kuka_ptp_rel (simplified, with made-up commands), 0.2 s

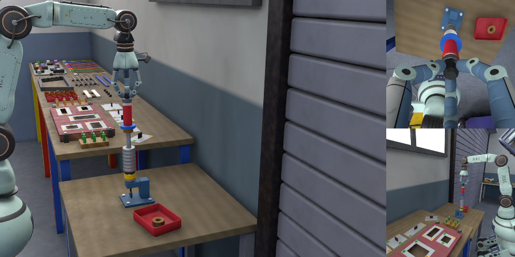R joints 12 -2 87 2 84 107, 398 -80 423, -1 0 -100, -49 -87 0, 19, tips 0 -16 146, 15 9 146, -16 9 147. Torso joints 166. Base. Camera -319 -1431 753, 57 77 -29, 80 -60 0

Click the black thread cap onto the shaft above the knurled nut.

PTP_REL {A1 0.00, A2 -0.06, A3 -0.23, A4 0.00, A5 0.26, A6 0.01}
GRIP(3.1)
SET_thumb({thumb_x 0.0, thumb_y 1.4, thumb_z -0.4})
SET_index({index_x -1.4, index_y -1.2, index_z -0.4})
SET_middle({middle_x 1.5, middle_y -1.3, middle_z -0.2})
